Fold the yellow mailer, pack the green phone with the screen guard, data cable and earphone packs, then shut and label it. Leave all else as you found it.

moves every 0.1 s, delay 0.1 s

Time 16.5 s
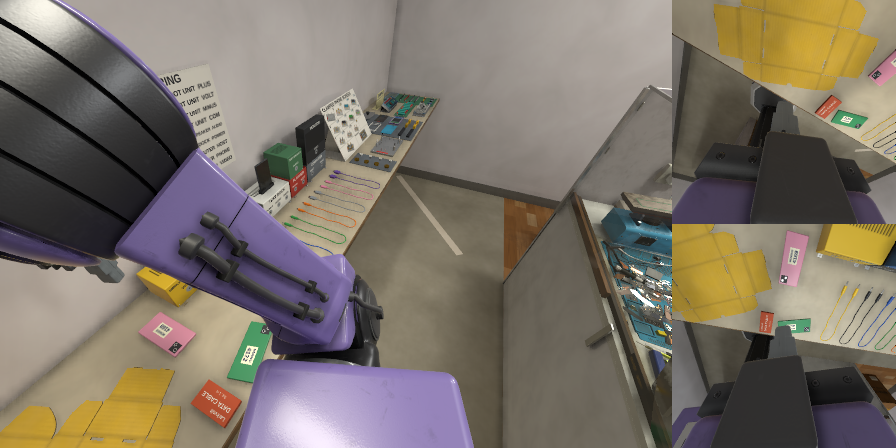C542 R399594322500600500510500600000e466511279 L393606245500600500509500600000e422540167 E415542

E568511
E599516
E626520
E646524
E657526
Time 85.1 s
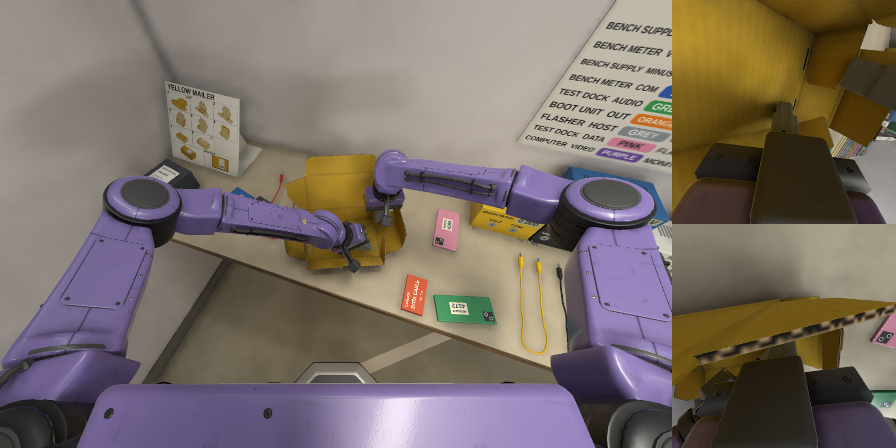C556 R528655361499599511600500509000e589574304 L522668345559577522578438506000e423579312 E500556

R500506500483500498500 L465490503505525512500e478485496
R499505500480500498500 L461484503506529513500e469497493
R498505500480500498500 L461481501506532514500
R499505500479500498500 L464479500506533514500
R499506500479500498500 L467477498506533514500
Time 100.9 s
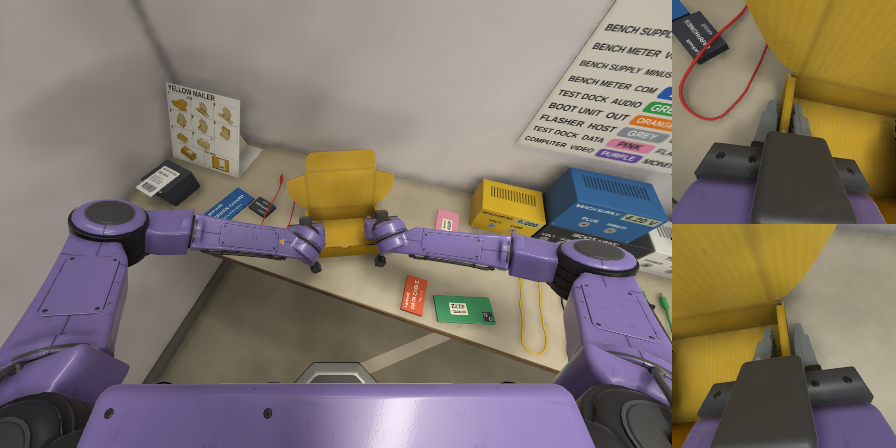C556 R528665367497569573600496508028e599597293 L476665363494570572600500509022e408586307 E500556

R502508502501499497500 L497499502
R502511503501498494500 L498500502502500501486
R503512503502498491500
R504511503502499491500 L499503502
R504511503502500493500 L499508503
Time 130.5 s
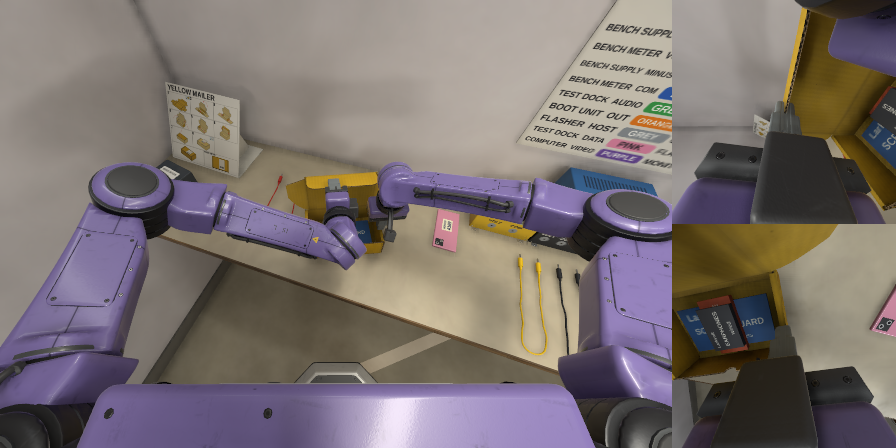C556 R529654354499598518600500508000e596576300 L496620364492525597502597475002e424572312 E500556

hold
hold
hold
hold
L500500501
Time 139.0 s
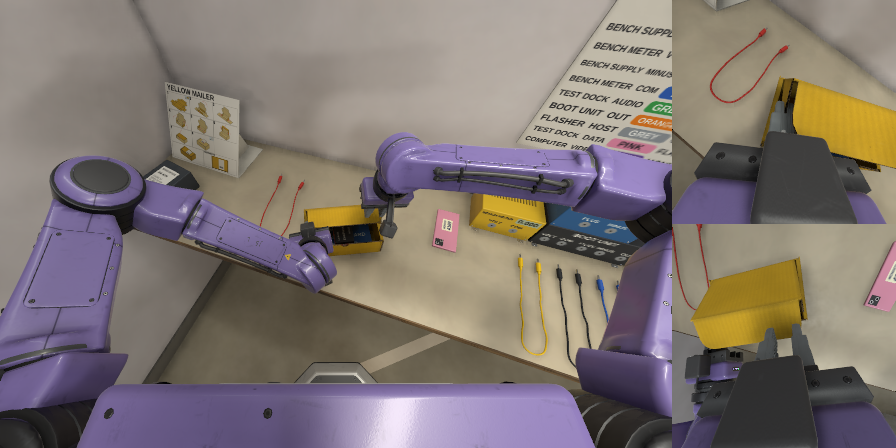C556 R517623343494597525600504508024e597558297 L479645349489555583598493518002e416568310 E500556

R469520498 L500498497500500500522
R485515499 L500487481499500499500
R495506499 L496476466497500499500
R499501499 L477474471489501499500
L459479488482503500500e440475470
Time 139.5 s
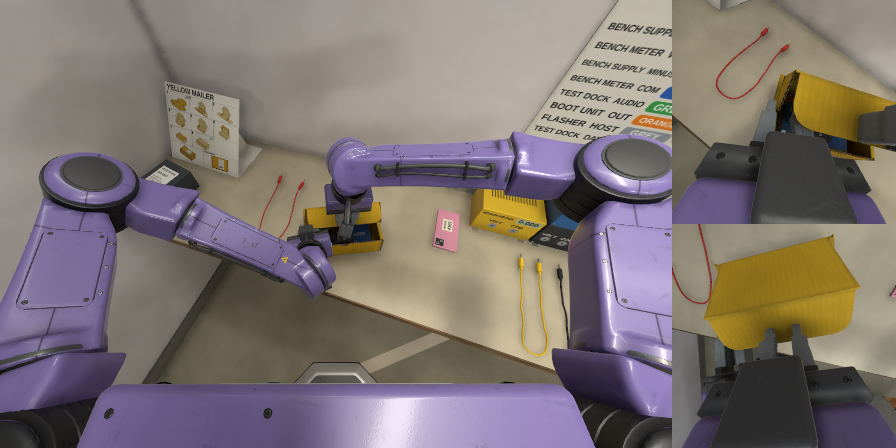C556 R503630342499598517600500509024e581558305 L478639341489558581598493518024e410563307 E500556

L461484508480513504500e433479462
R499502500 L474487521481525508500
R500508496503500500500 L488486530483532511500
R502515490506500501500 L495485534485534511500
R503520487507500501500e507507499 L499486534485535511500
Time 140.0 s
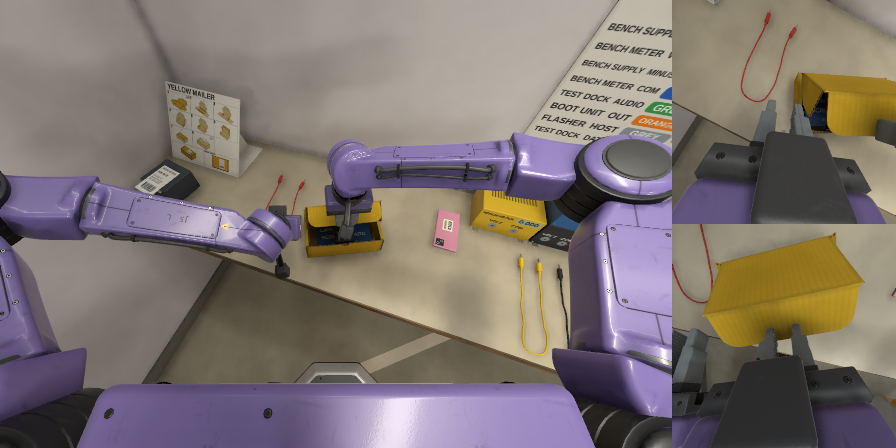C556 R503631342499598519600500509024e582558305 L466633346501577564600505493024e391556295 E500556

R503521487507500501500e506510500 L502488532485535511500e503493500
R501521489507500500500e503510500 L508492529485535511500e512497510
R501519491506500500500 L513496526485535511500e522502518
R501512494 L520499523484535511500e531506524
L525502520484535512500e540510528
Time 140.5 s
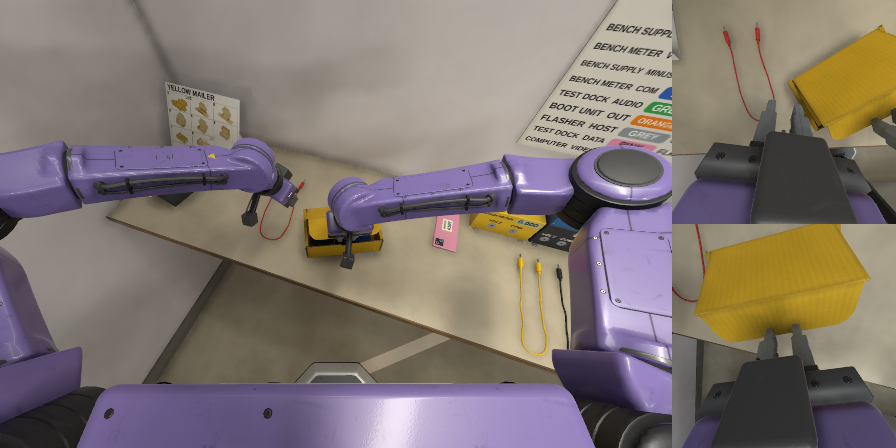C556 R504640336498595530600500509024e584562305 L467629360514592538578513439024e393553296 E500556

L531505517484535511500e549514530
R500501500 L534508515485535511500e557517529
L534510513485534511500e564519525
L534514511486532511476e570524520
L538523509490524508500
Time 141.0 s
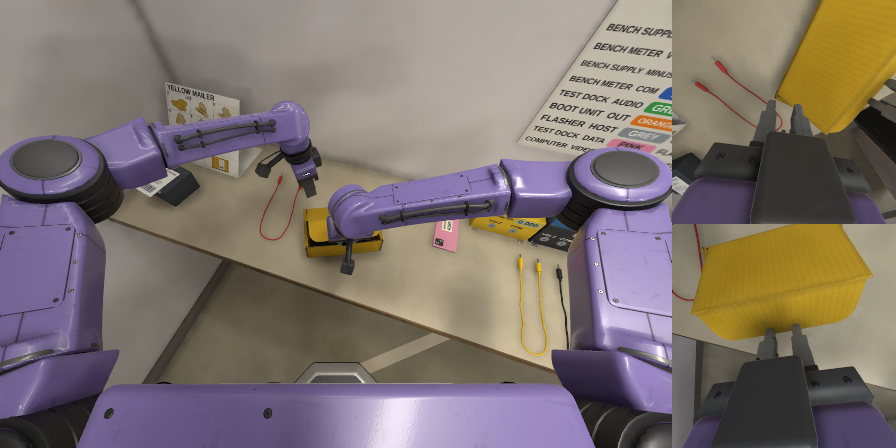C556 R504641335498595531600500509024e584563305 L483632369506600503526501404021e423562311 E500556

L542532507494514504500
L539537504
L531534502
L518522502
L507510502
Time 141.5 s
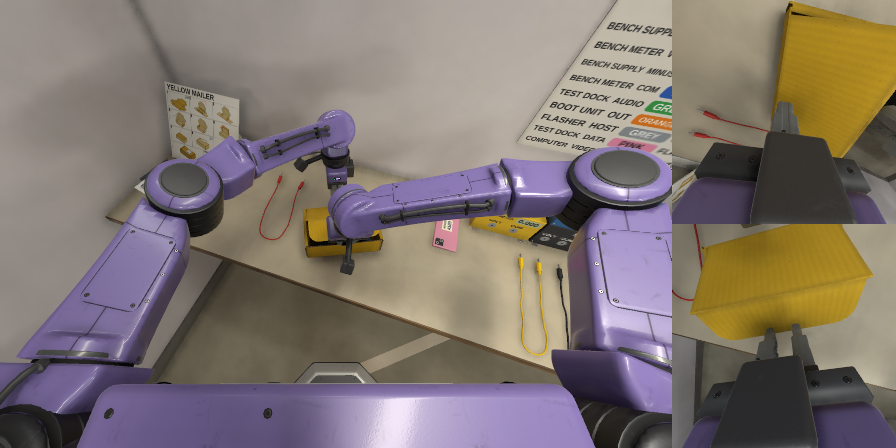C556 R503641335498595531600500509024e583563305 L499644370501600493509493401000e445572311 E500556

hold
hold
L499500501501500500500
hold
hold
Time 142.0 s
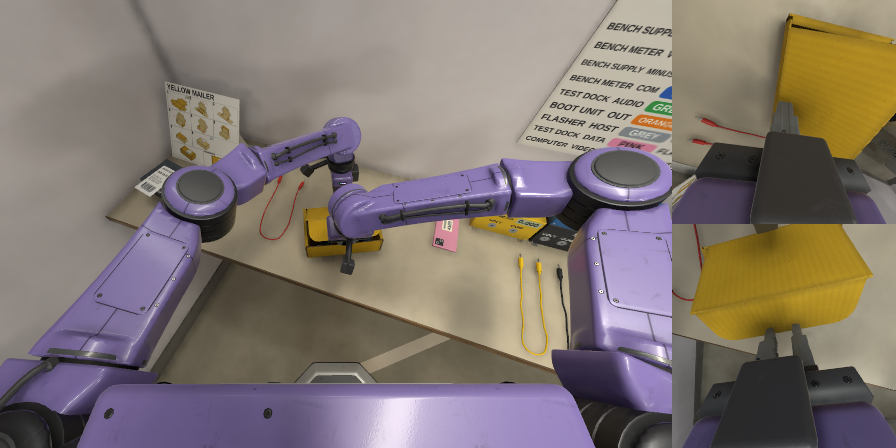C556 R504641335498595531600500509024e584563305 L501647371501600494509494401000e448574311 E500556

hold
hold
hold
R501500500 L500499500
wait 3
L499505497
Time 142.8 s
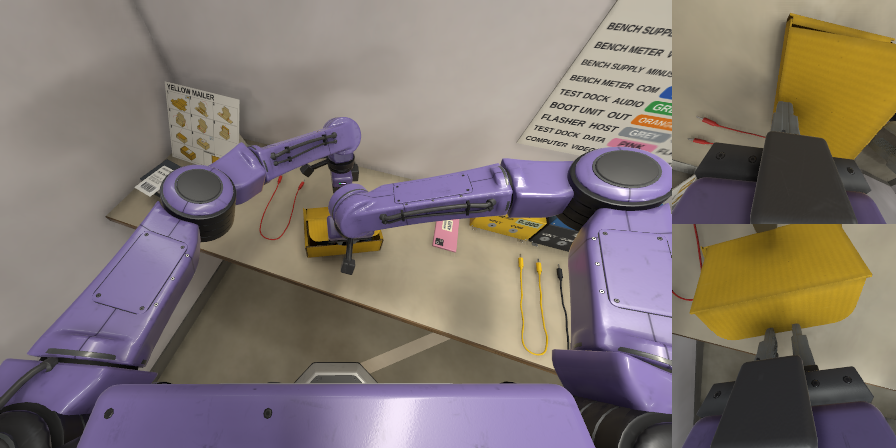C556 R504641335498595531600500509024e584562305 L501647371501600495509495401000e447574311 E500556

L499510494
L499513493
R500501501 L500511493
R499506503 L500507496
R497510506
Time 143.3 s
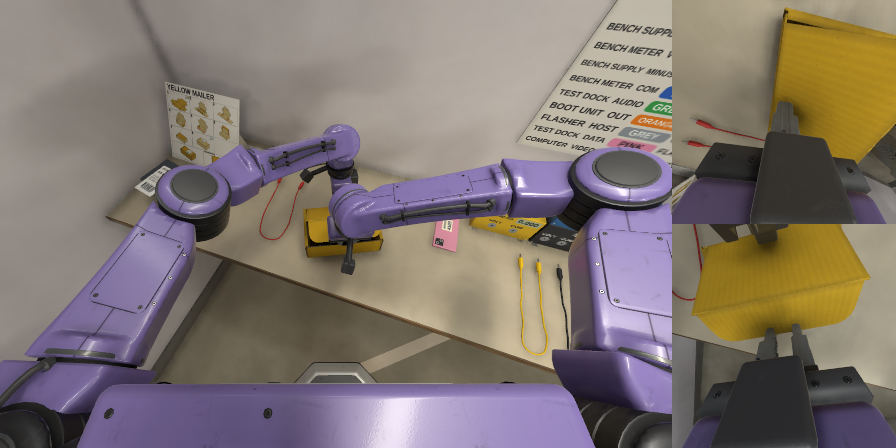C556 R504641335498595531600500509024e584563305 L500650369501600495509495401000e445574312 E500556

R497508505
R498504501 L500505498
R499504502
R499506506
R499508510
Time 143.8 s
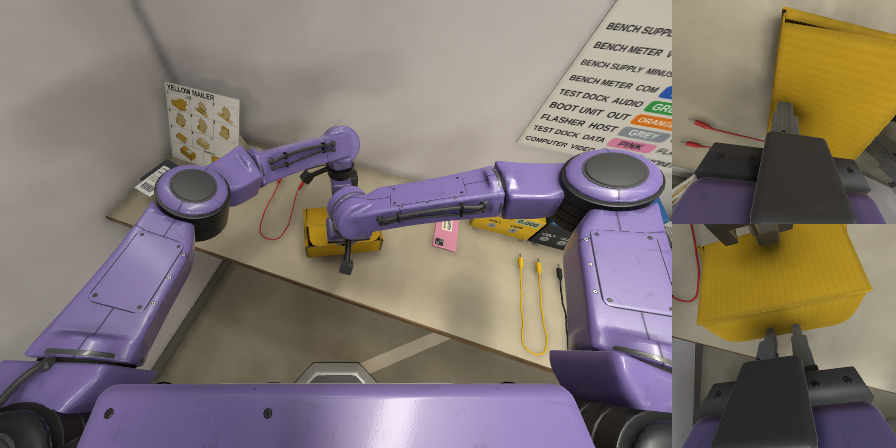C556 R503644336498595531600500509024e583564306 L500650369501600495509495401000e445574312 E500556

R499508512
R499511509 L500506498
R500515505 L500507498
R500517500 L500509497
R500516499e499512501 L500510497
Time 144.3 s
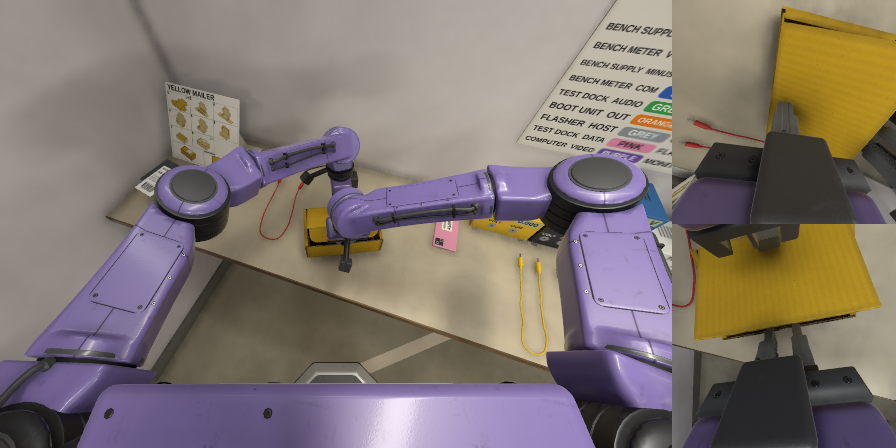C556 R503649339498595530600500509024e581566307 L500651368501600495509495401000e445574312 E500556

R500512498e501509500 L500511498e500510500
R501506496 L500511499e500509499
R501493492 L500510499
R501482494
R499482513
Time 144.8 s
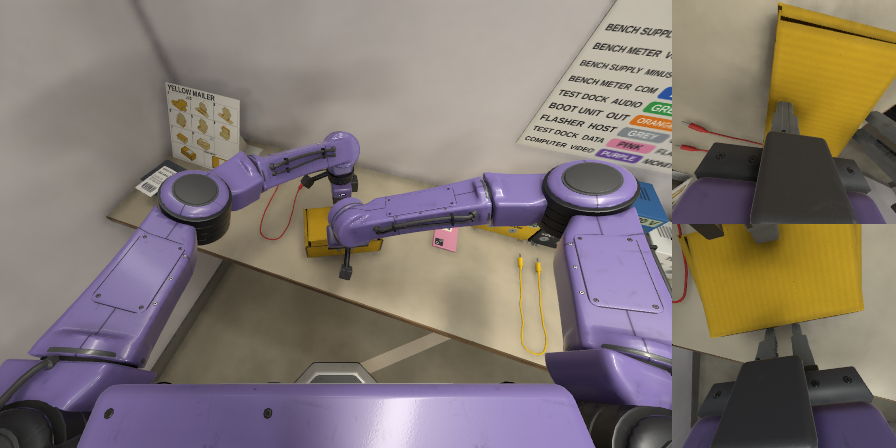C556 R503651336498595531600500509024e581569307 L501654368501600495509495401000e445577312 E500556

R497489534e494501502
R496504534
R498517518 L499503501500499500500
R499521505 L496494502502491500500
R501517501 L491484503505482500500
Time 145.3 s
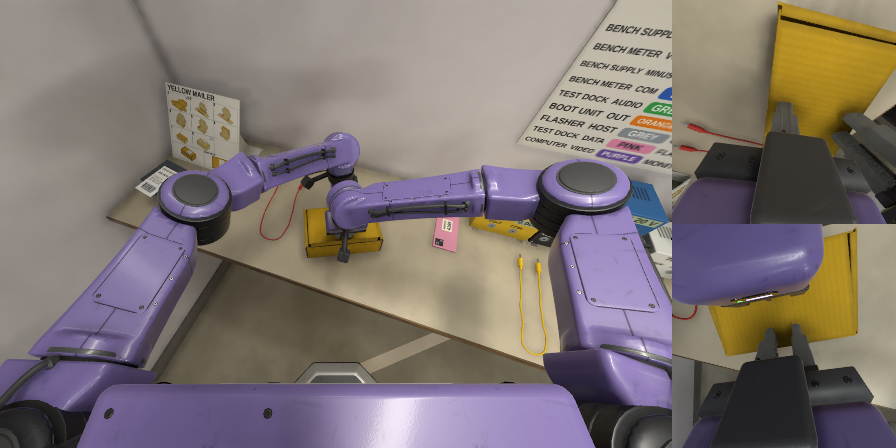C556 R502652346498595530600500509024e579570307 L500654367501600495512495401000e444576311 E500556

R500511500 L480478501507475499500
R501502499500500500476 L470480498507471498500
R509485499494500499500e509494497 L462485495507470498500e452473496
R520470502488500499500e517488494 L459486494507469498500
R534469511484500499500e523487491 L459487493507469498500
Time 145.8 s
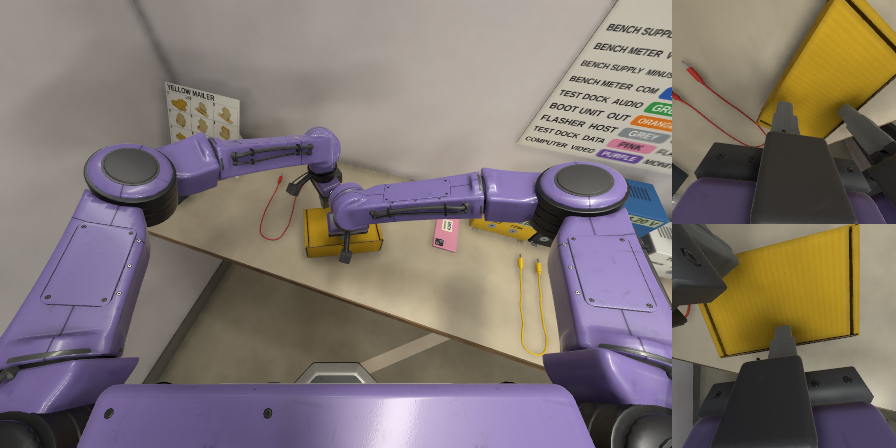C556 R505651345498596527600500509000e580570307 L489646367503600507550505414000e429565312 E500556

R544476519484500499500e522492491 L459487493507469499500
R550483524484500499500e519498492 L459488493507470499500
R549486525485500498500e515500493 L461488495507472499500
R533492517490500499500e508500496 L473492496505481499500
L487497498502491500500
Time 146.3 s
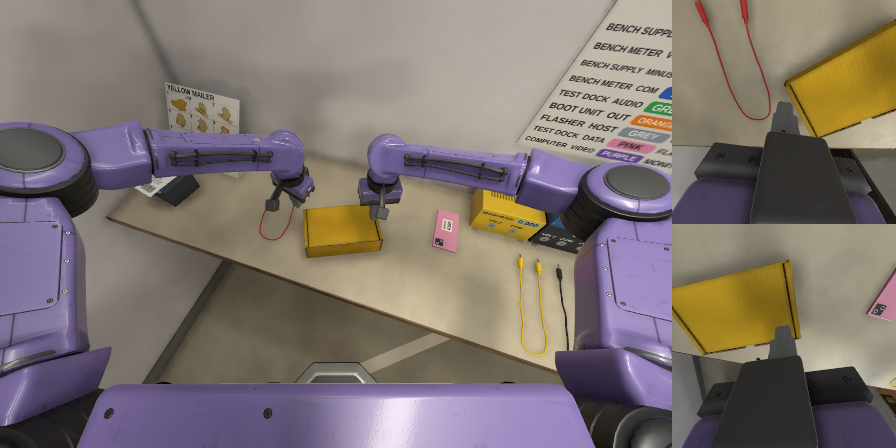C556 R525641354500600502600500509000e589567303 L470640364499598520584512448000e411553306 E500556

R503499501
hold
hold
hold
hold
L500500501500499499500
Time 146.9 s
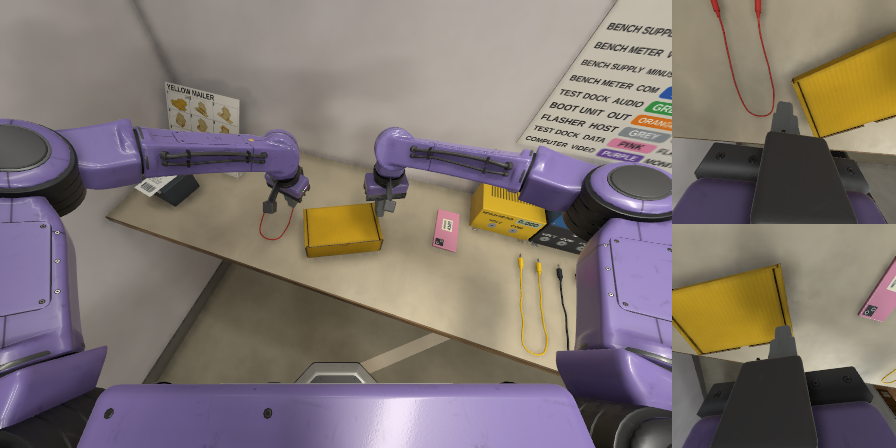C556 R527640355500600500600500509000e590567303 L468640364498598521587512451000e409551305 E500556

L501500505501497497500
L501501513504492493500
L499502524507486487500e489512499
L495503535509480481500e481520497
L488503545511474475500e476526495
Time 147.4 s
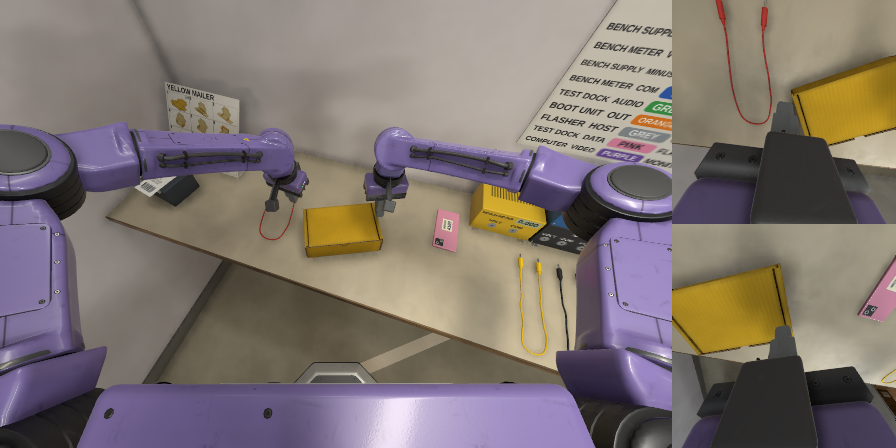C556 R527640355500600501600500509000e590567303 L468640370506596526593504463000e408553305 E500556

L478502554514469471500e472531492
L464500559516465467500e468532487
R500500500 L446499561517462464500e465534482
Re500500500 L426497559519461463500e464536477
L405497551520462463500e463537472
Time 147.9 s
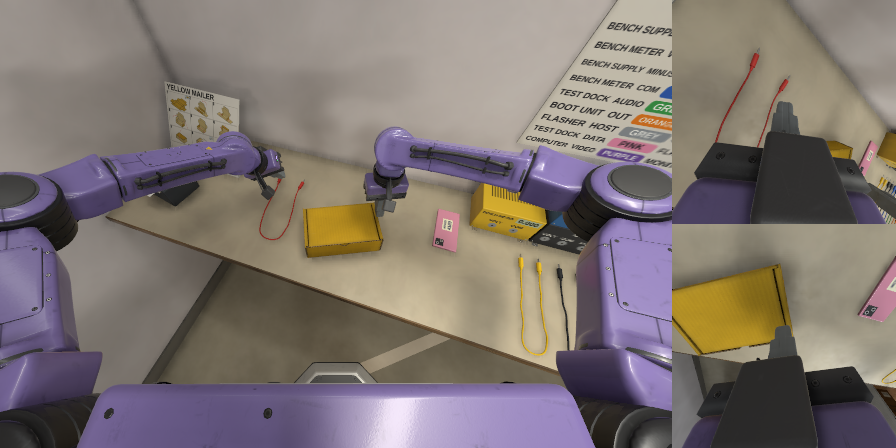C556 R527640355500600501600500509000e590567303 L453640396529578556591459511000e395566301 E500556

L388497538520464464500
L376496521521468466500
L371494504520473469500e468526460
L370493486519478473500
L378492471517484477500e475514459
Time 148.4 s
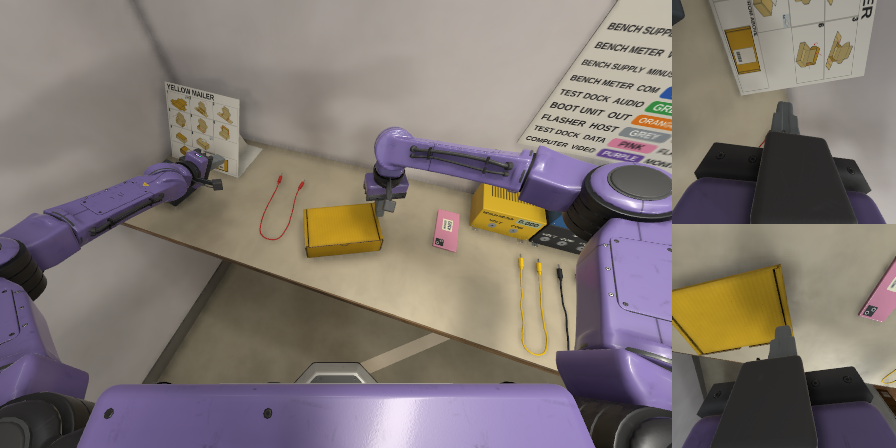C556 R527640355500600501600500509000e590567303 L401639409523540589543414528000e379581286 E500556

L389491460515488481500e477513459
L403490454512492484500e481508464
L420490453509496487500e486502467
L436489456506498490500e489498472
L452491463504499493500e492497478
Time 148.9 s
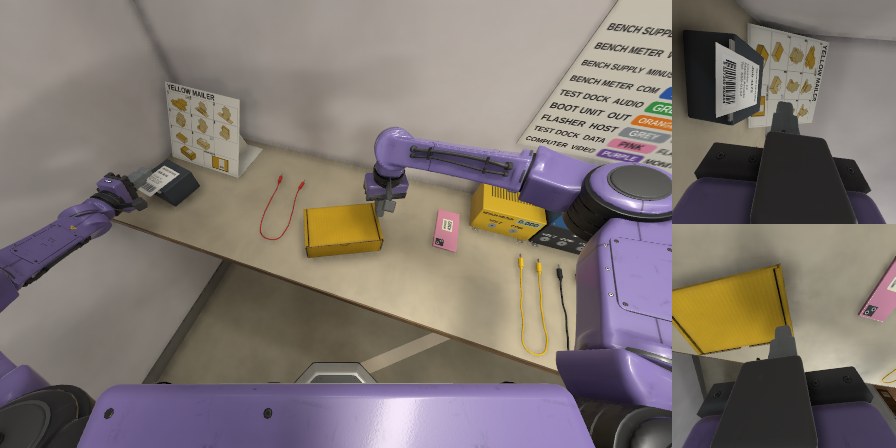C556 R527641355500600501600500509000e590567303 L355635390517517597513402514000e369585268 E500556

L467493472502500495500e494498485
L481495483
L491498492
L497499498500500499500
L500500500
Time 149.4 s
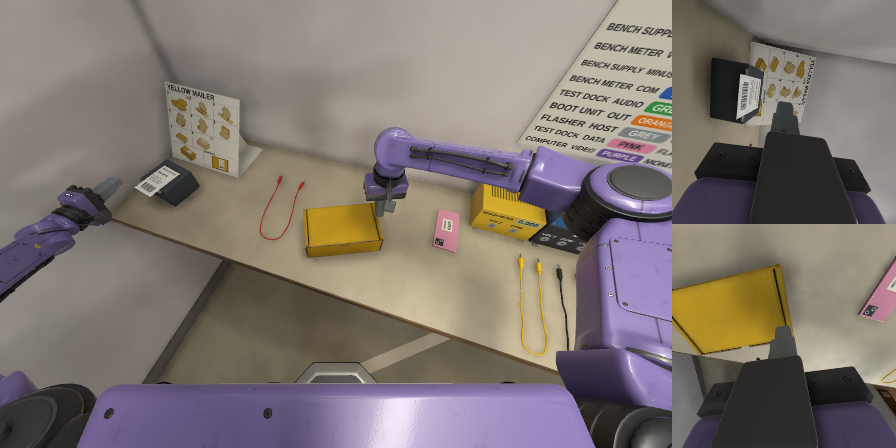C556 R527641355500600501600500509000e590567303 L343632381518513597507401512000e366584262 E500556

hold
hold
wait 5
L499516497500501500530
L499532495
L499543496501501500500
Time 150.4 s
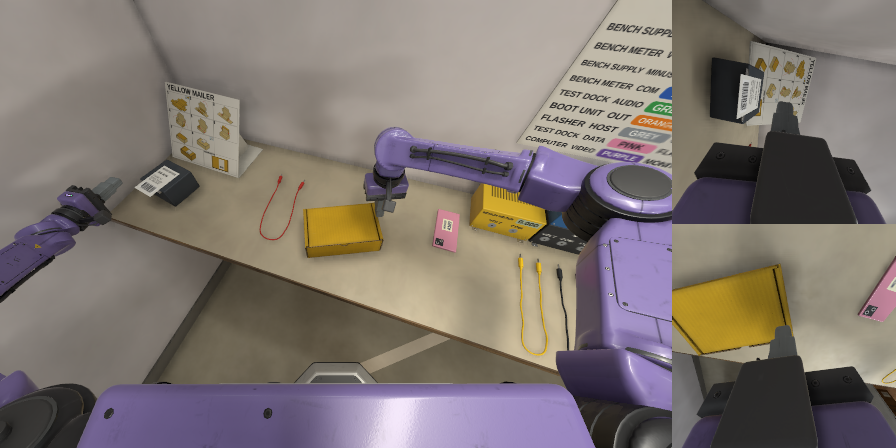C556 R527641355500600501600500509000e590567303 L343634380518513597507401512000e367585262 E500556

L501542501501501500500
L507532512
L514519522
L516508525
L513503521
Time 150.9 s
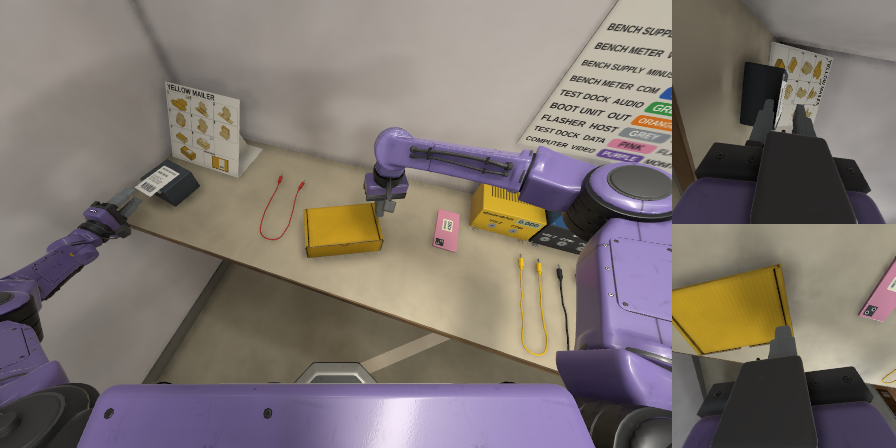C556 R527641355500600501600500509000e590567303 L345650383520512597507401511030e375596273 E500556

L507501512
hold
hold
hold
hold
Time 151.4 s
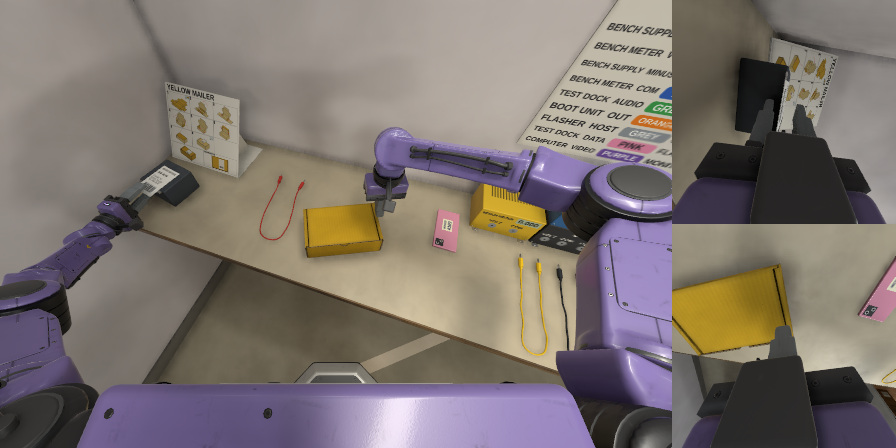C556 R527641355500600501600500509000e590567303 L348651389520513597507401511030e379599278 E500556

L500499500500500501470
hold
L500500500
hold
hold
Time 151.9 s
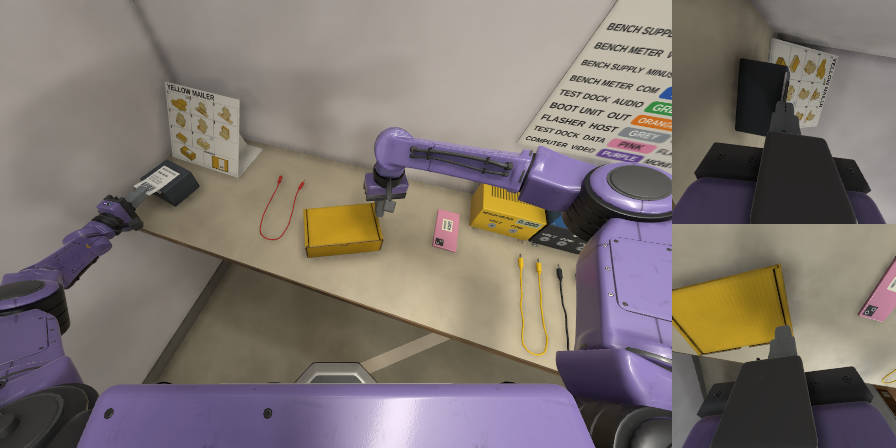C556 R527641355500600501600500509000e590567303 L348651389520513597508401511000e379599278 E500556

hold
L499496498
L497489494
L497478490500500500500
L499466486
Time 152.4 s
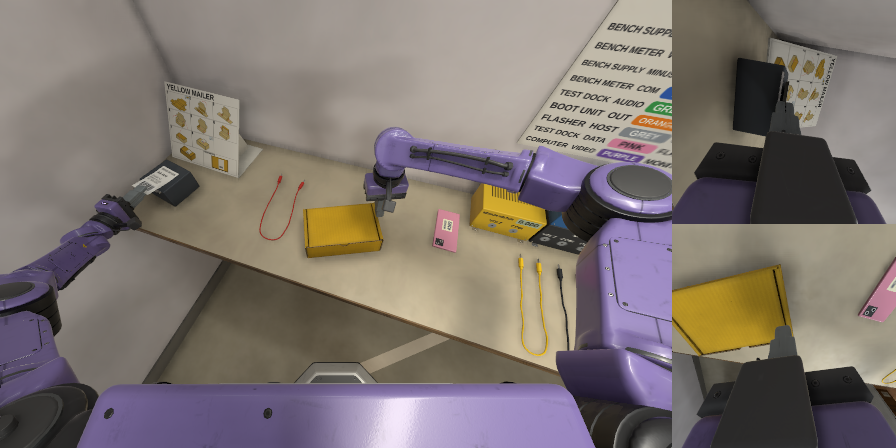C556 R527641355500600500600500509000e590567302 L348649387519513597508401512000e377597276 E500556

L514465485500498500500
L536475484500496500500
L555487485500494500500
L563494485500494500500
L565498485500494500500
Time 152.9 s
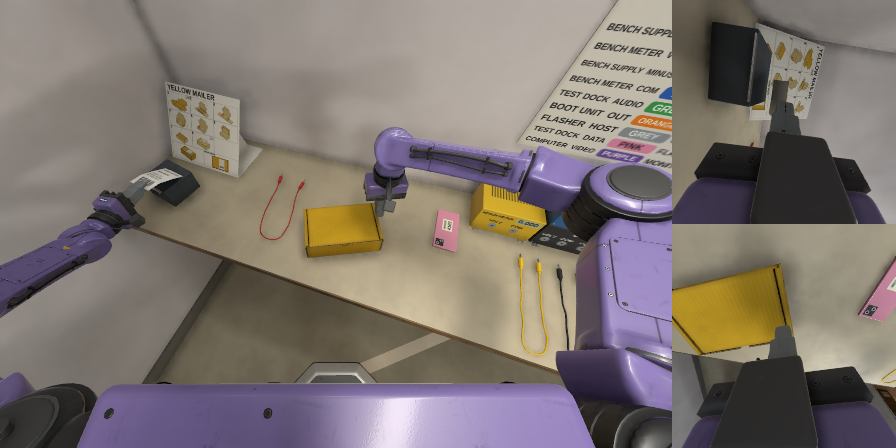C556 R527641355500600500600500509000e590567303 L364637380512513598507401512000e365583257 E500556

L565499485500494500500
L564499486500493500500
L563499486500493500500
L563499486500493500500
L563500485500492500500
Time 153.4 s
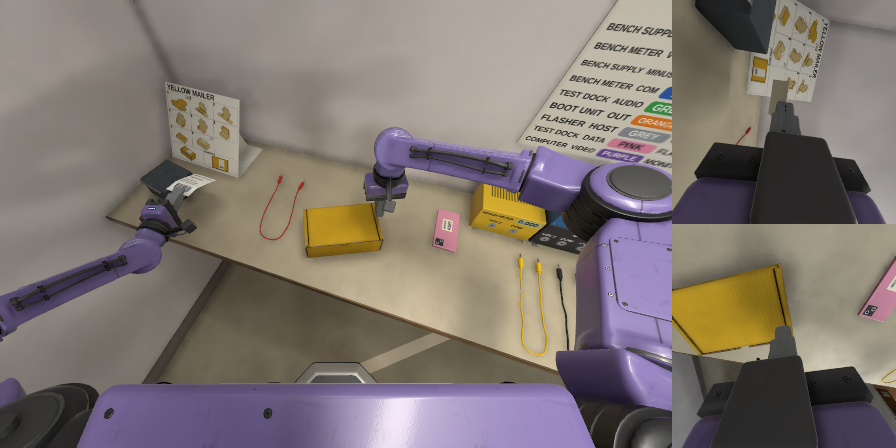C556 R527641355500600500600500509000e590567303 L391637373502512599505401512000e364582255 E500556

L563499485500492500500
L562499485499493500500
L563499485499493501500e513523525
L563499486500493501500e518528529
L563499485500493500500e524532532
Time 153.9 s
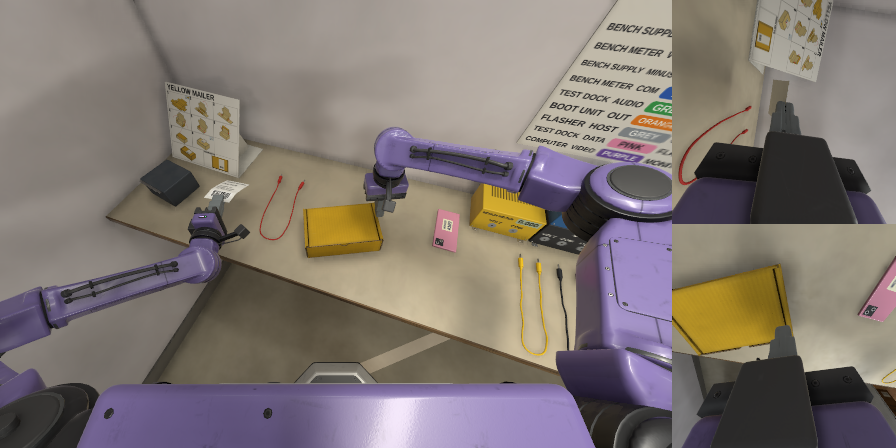C556 R527641355500600501600500509000e590567303 L420636366490513599504401514000e368588263 E500556

L563498486501493500500
L563499485500492500500
L563499485500492500500
L563499485500492500500e549535534
L563499485500493500500e555534530
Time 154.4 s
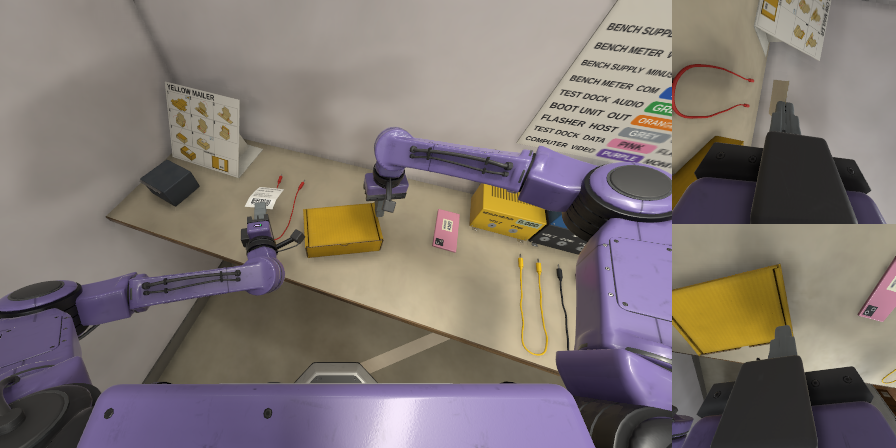C556 R527641355500600501600500509000e590567303 L450636359479513597502401514000e383603279 E500556

L563498485500493500500e560532525
L563498485500492500500e564529521
R500500507 L563498486500492500500e568527515
R501500520 L563500487500493500500e571524509
R501500531500499500500 L563501492500493500500e573518504
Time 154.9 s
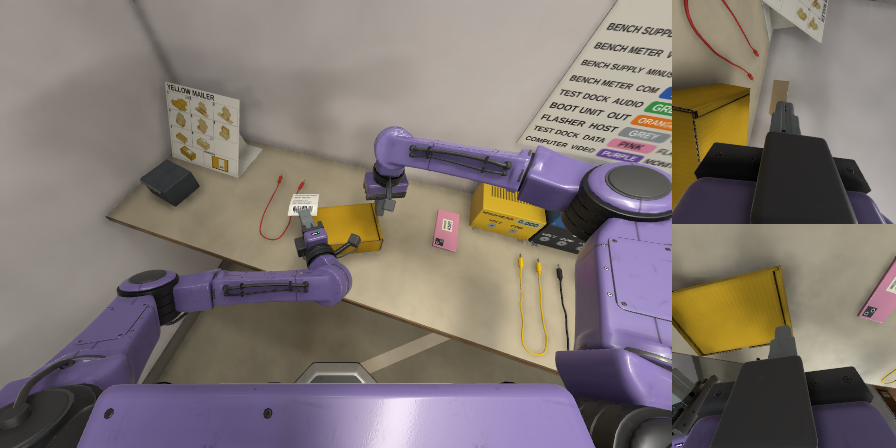C556 R527640357500600501600500509000e590567303 L479635352467512593501401513000e411618291 E500556

R501500536 L562503499500493499500e574510501
R500500529500499500500 L557503504500494499500e569502500
R500500517 L548503506500495500500e558496499
L532502505e539495499
L516501503
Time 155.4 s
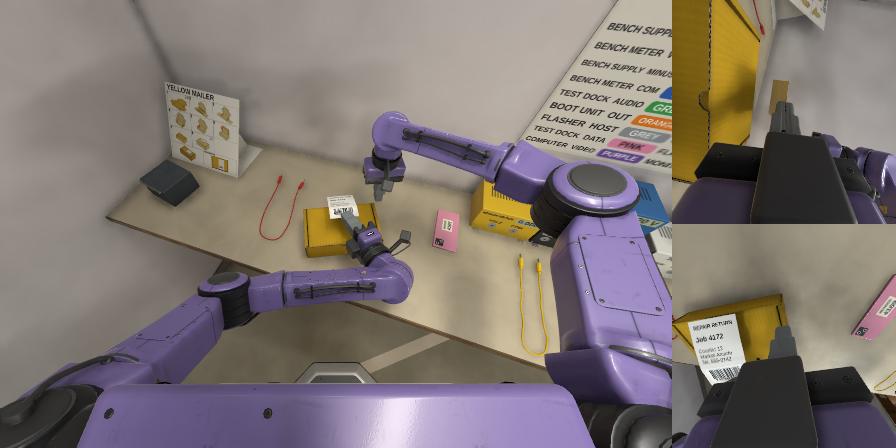C556 R527641369500600500600500510000e581569306 L505636352457512589499401513000e444622291 E500556

hold
hold
hold
hold
L502510494
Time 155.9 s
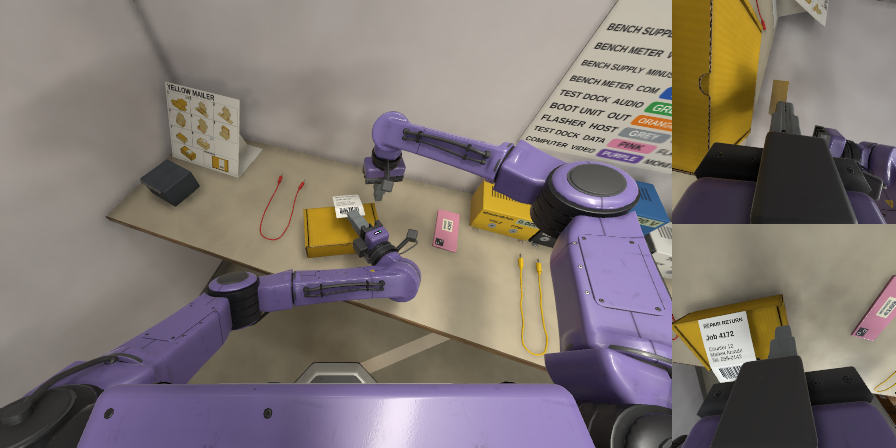C556 R527641369500600500600500510000e582569307 L508637352457512589499401513000e449621291 E500556

R497500499 L503520488499499499500
R481504497 L504528485
R463509495 L503528486
R451514494e465508509 L501526490
R451517495e463512507 L500521492e502503496
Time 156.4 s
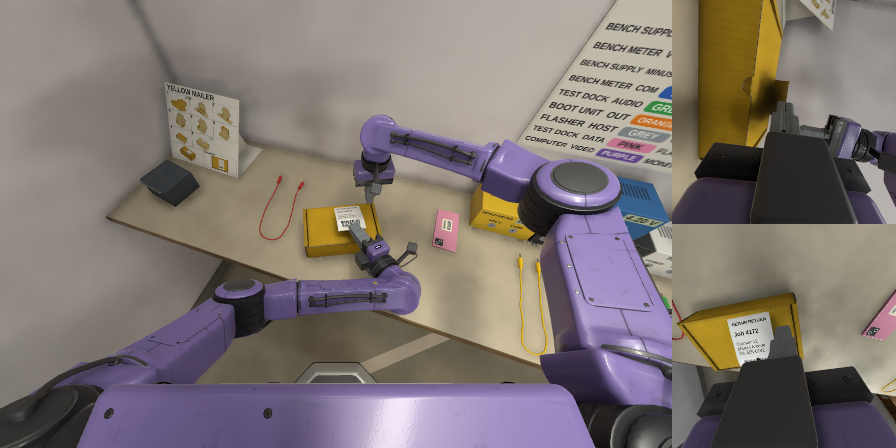C556 R516644368500600500600500510000e573570309 L509648347456513589498401514000e451624287 E500556

R464521496e471515504 L500512496e503503495
R479525497 L501505498
R492525498
R498522500
R499513500
